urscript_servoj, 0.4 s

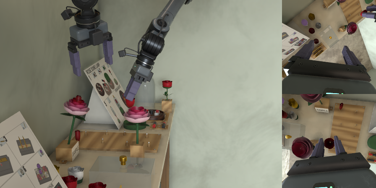R joints 30 69 -89 127 -10 -50 -98, 304 -238 216, 41 13 -90, 31 -95 0, 34. L joints 75 47 -88 127 -70 -9 -60, 351 106 382, 0 -32 -95, -72 -66 23, 94. Torso joints 685. Base. Camera 65 1270 565, 12 -97 -22, -99 -13 0
servoj([0.5309, 1.2082, -1.5597, 2.2110, -0.1741, -0.8641, -1.7123]) # right
rq_move(162) # right
servoj([1.3116, 0.8259, -1.5362, 2.2200, -1.2255, -0.1612, -1.0490]) # left
rq_move(0) # left
set_torso([0.685])
set_base([0.000, 0.000, 0.0000])

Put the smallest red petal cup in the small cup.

servoj([0.5509, 1.0267, -1.5152, 2.3525, -0.4464, -1.1602, -1.4499]) # right
rq_move(175) # right
servoj([1.3132, 0.8266, -1.5353, 2.2214, -1.2267, -0.1596, -1.0477]) # left
set_base([0.000, 0.000, 0.0002])
